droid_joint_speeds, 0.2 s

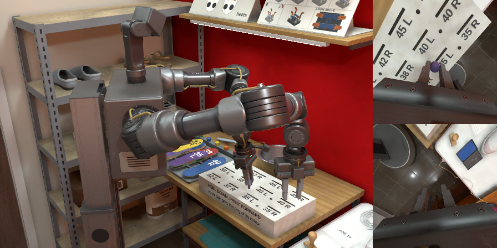R joints 119 36 -122 110 -68 17 -109, 504 -280 1024, 0 0 -100, 100 0 0, 32. L joints 88 13 -105 113 -71 -18 -26, 453 65 876, 15 -10 -98, -55 -83 0, 22. Torso joints 756. Base. Camera 121 -1336 1722, 6 92 -39, 100 -8 -4

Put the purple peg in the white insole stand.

[-0.01, 0.00, 0.00, 0.00, 0.00, 0.00, 0.00, 0.71, -0.01, -0.53, -0.01, -0.58, 0.10, 0.18, -0.37, 0.87, 0.002, 0.000, 0.000, 0.00]
